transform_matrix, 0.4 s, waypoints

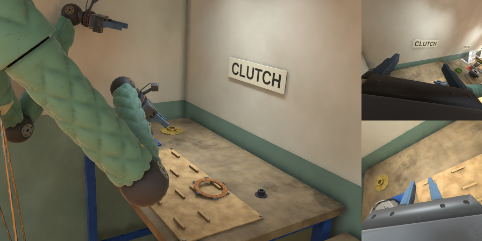R 732 64 970, 73 -18 -66, -33 -94 -12, 32. L 720 350 1299, 74 -65 -18, -66 -75 2, 110. Camera -54 -1024 1416, 59 74 -31, 79 -61 4
right matrix: 0.598 -0.329 0.731 0.732 -0.301 -0.937 -0.176 0.064 0.743 -0.115 -0.660 0.970; gripper: 0.032
left matrix: 0.150 -0.658 0.738 0.720 -0.104 -0.752 -0.650 0.350 0.983 0.021 -0.181 1.299; gripper: 0.110

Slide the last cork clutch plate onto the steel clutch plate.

right matrix: 0.564 -0.434 0.703 0.725 -0.421 -0.883 -0.207 -0.082 0.710 -0.179 -0.681 0.967; gripper: 0.035
